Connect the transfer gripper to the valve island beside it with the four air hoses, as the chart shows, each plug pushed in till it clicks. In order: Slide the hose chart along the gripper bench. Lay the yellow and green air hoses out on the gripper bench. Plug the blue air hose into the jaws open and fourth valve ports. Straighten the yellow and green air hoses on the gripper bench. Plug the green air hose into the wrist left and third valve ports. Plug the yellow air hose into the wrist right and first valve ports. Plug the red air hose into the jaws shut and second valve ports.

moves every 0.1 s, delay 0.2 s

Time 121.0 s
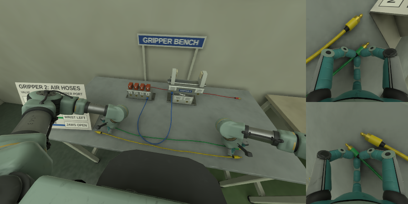C547 R618654308557582491419557513012t500482632i514507632m493504633e632575271 L423654342445582516421443524010t500517632i510495632m491495633e395572317

hold
Rt500504499
R500501499
hold
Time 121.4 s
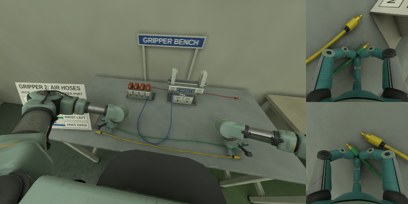C547 R618654308557582491419557513010t500484631i513506632m493503633e632575271 L423654342445582516422443524009t500515631i510495632m490496632e395572317

hold
hold
hold
R500497498 L500496499
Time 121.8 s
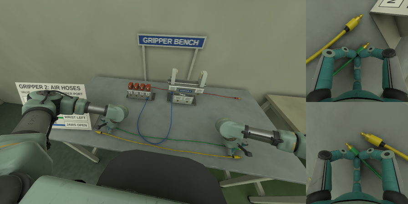C547 R618654308557582491419558513009t500485631i513506632m493503633e632575271 L423654342445582516422443524008t500515630i510495632m490496632e395572317

R500493498 L499492499
R500487498 L499486499
R500482499t500503500i494498497m506497496 L499481499t500498500i494503496m506502496
R500481499t500503499i493498496m507497495 L500482499i493503496m507502496
R500484499t500503499i493497496m508496494 L500485499t500497499i492504495m508503495
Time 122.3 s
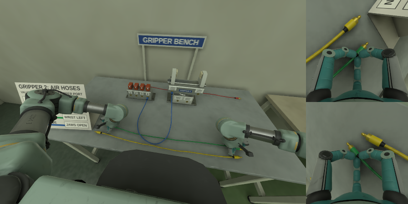C547 R618652308557582491419558513008t500486631i513506632m493503633e632574271 L423651342445582516422443524008t500514630i509495632m490496632e395571316

Rt500504498i492496495m509495493 L500491499i491504495m509503495
Ri491496494m510495492 Lt500496499i491505494m510504494
Rt500504498i490495494m511494492 Li490505493m510504493
Rt500504498i489495493m512494491 Lt500497499
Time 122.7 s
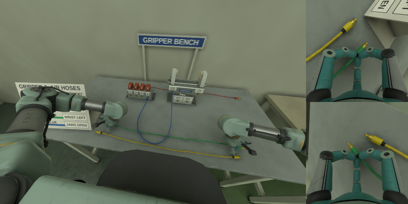C547 R618647308557582492419558513006t500488630i512506632m493503633e633571270 L423647342445582516421443524006t500513630i509495633m490496633e394568317

Rt500503499 Lm511505493
Rt500504499i488496493m513494490 Lt500498499i489505492m512504492
Rt500504498i487495492m514494489 Lt500497499i487506491m513505491
R500498499 Lt500497499i486506490m514505490
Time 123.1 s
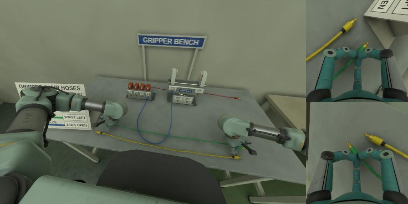C547 R618647308557582491419558513004t500491629i512504632m493502633e633571270 L423647342445582516421443524003t500509629i509497633m490497633e394567317

Rt500504498 Lt500497499
R498495499500499500500 L500495499500501500500i486506490m515505490
R495489499499496501500 L501489499499504499500t500497499
R489477500499492501500m515493489 L504477498499508499500
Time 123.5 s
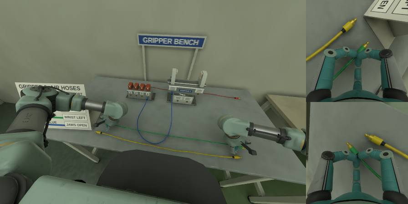C547 R618647308557582491419558513003t500491629i512504632m493502633e633571270 L423647342445582516421443524002t500508629i509497633m490498633e394567317

R483464501498486502500i487495491 L507464497498513498500i487505491m514504491
R476453503498482503500 L511453497497517498500t500499500i488504492m512503492
R471448506497478504500t500505497i486495491 L514448498496520497500
R467449511496477505500 L518450501495521497500i488504492
